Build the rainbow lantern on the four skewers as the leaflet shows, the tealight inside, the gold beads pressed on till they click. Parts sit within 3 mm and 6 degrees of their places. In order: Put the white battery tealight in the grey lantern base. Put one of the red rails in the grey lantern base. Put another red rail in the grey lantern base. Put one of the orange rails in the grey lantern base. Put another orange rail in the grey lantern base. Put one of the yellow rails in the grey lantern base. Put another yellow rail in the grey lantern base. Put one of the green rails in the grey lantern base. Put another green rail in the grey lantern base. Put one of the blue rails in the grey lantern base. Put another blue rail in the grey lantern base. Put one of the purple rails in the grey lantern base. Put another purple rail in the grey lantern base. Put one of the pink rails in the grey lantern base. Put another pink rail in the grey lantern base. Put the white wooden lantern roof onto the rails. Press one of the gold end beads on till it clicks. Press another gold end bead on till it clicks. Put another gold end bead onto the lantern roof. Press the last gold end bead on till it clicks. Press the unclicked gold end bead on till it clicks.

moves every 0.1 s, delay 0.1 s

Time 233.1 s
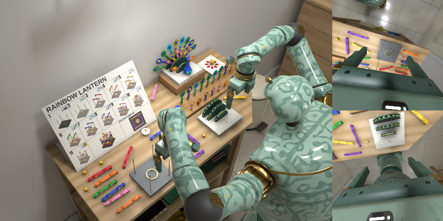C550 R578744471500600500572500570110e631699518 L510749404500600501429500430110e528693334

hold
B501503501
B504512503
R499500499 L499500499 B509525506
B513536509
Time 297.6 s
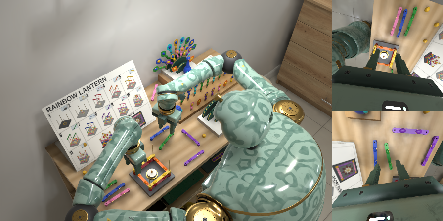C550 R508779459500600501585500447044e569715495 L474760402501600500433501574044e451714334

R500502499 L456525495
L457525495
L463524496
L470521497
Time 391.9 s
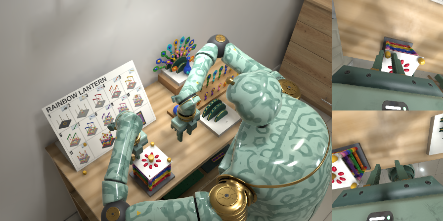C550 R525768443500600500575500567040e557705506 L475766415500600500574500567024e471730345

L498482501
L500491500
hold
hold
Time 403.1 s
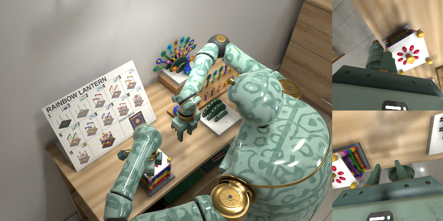C550 R525767443500600500575500567040e557705506 L490762398499600501506499600000e472720329

L500505499
L500497499
L499486500500498499500
L499476502500496500528
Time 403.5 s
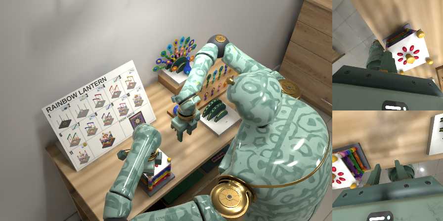C550 R525768443500600500575500567040e557705507 L490762398500600500506500600000e472720329

L497481505500491500500
L493491508500485500500
L491497509500482500500
L492499510500482500500
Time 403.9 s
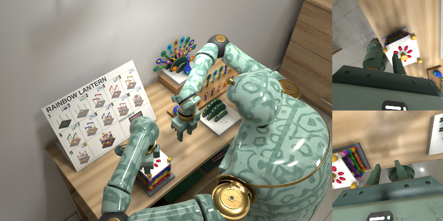C550 R525768443500600500575500567040e557705506 L488755400500600500492500600028e472713331

L492499510500482501500
L491499510500482501500
L491500509500482500500
L492500509500482500500
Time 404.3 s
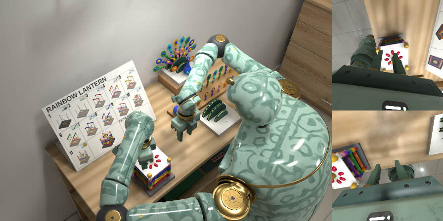C550 R525768443500600500575500567040e557705506 L484754404500600500464500593028e471711334

L492500510500482500500
L492499510500481500500
L491499510500481500500
L491499510501482500500
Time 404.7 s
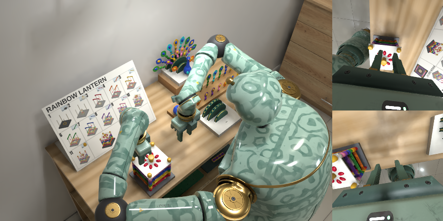C550 R525768443500600500575500567040e557705506 L480754409500600499439501579028e471708338

L492500509501482501500
L492500509500483501500
L493501508500485500500
L494504507500487500500
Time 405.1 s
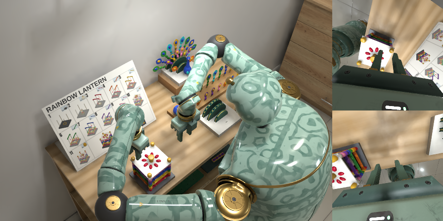C550 R525768443500600500575500567040e557705506 L476754413500600500420500560028e471706341

L496511505500491500500
L498516502500495500500
L500512500
L501506500
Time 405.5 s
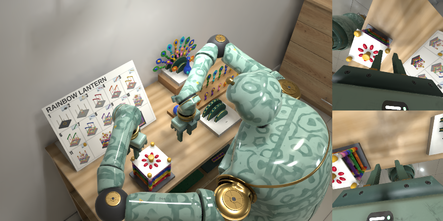C550 R525768443500600500575500567040e557705506 L474759415500600500412501548028e471708343

hold
hold
hold
L500503499e499507499
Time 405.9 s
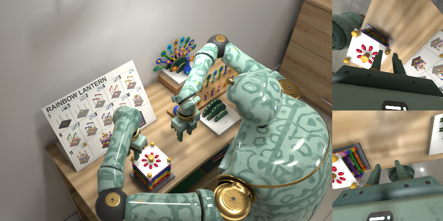C550 R525768443500600500575500567040e557705506 L474761415500600500412500547028e471709343

L501507499
L501511500
L501512500
L501508500
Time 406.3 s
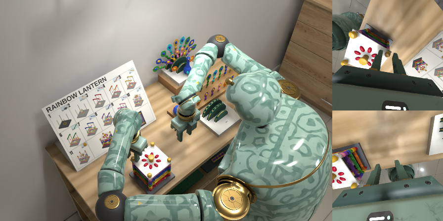C550 R525768443500600500575500567040e557705507 L474764415500600500412500547028e470712343

hold
L500500500
L500500500500499500472
hold
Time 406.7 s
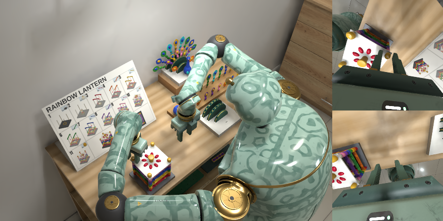C550 R525768443500600500575500567040e557705507 L475766415500600500412500547027e470713343

hold
hold
hold
hold
L501499499500500500510
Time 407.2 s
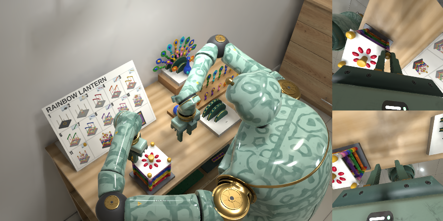C550 R525768443500600500575500567040e557705507 L474766415500600500412501547015e470713343

L501499499500500500509
hold
hold
L500494500
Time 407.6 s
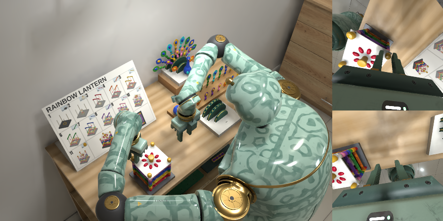C550 R525768443500600500575500567040e557705507 L475766415500600500412501547024e470713343

L500484500
L501483500
L501491500
hold
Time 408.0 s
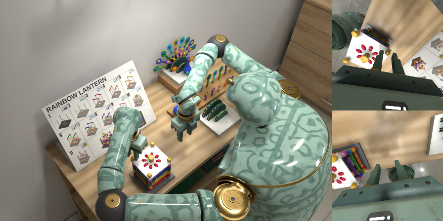C550 R525768443500600500575500567040e557705507 L475761415500600500412500547024e470710343

hold
L500499500500500500476
hold
hold
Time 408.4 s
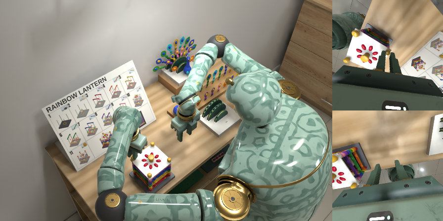C550 R525768443500600500575500567040e557705507 L474761415501600500412501547000e470710343

hold
L501502499
L501505499
L500506500
L500507500
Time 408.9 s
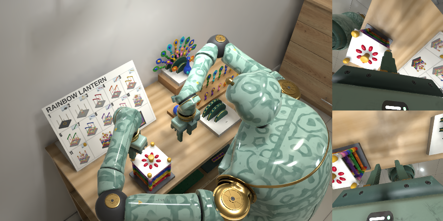C550 R525768443500600500575500567040e557705507 L475762415500600500412501547000e470711343

L501508500
L501511500500500500500
L501513500
hold
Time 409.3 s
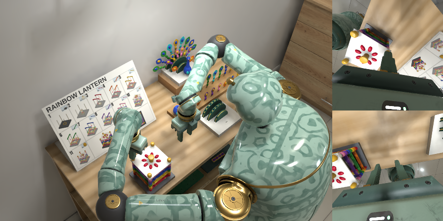C550 R525767443500600500575500567040e557705506 L474762415500600500412499547000e470711343

hold
L501505500
L501498500499500499526
L501496500
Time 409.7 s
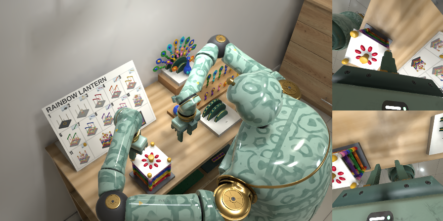C550 R525768443500600500575500567040e557705507 L474762415500600500412500547000e470711343

hold
hold
L500501499
L500507500
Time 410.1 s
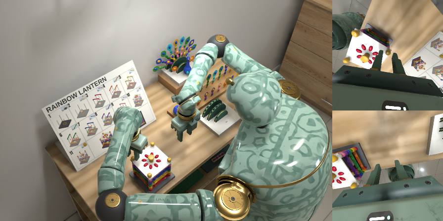C550 R525768443500600500575500567040e557705507 L475761415500600500412500547026e470710343

L501512500
L501511500
L500506500
hold
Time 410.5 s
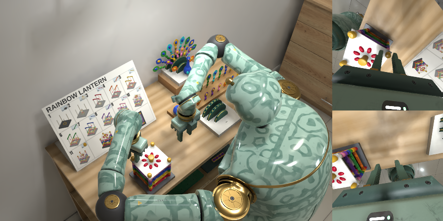C550 R525768443500600500575500567040e557705507 L475765415500600500412500547026e470713343

hold
L501500499500500500474
hold
L500500500
hold
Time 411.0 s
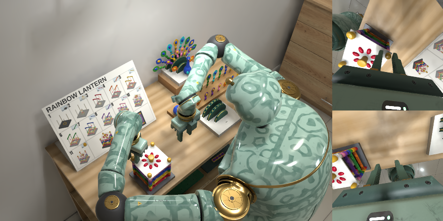C550 R525768443500600500575500567040e557705507 L475766415500600500412500547026e470713343

hold
hold
hold
hold
L501497500
